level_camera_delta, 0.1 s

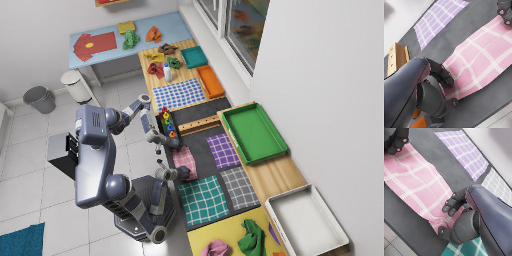R -135 1305 535, 0 100 1, 83 0 56, 26, tips 15 26 125, 23 67 125, 6 68 125, -10 40 66, -22 39 59. L -194 1307 714, 0 100 0, -99 0 -16, 27, tips 15 -26 125, 24 -68 125, 7 -68 125, -10 -40 66, -21 -39 60. Base. Camera 1338, -5 82 57, 100 6 0

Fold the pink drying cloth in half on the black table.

R499490500500504500508t500496500i500504500m500504500r500500500l501501500 L500489499500500500508t500504500i500496500m500496500r500500500l500500499 B500500500
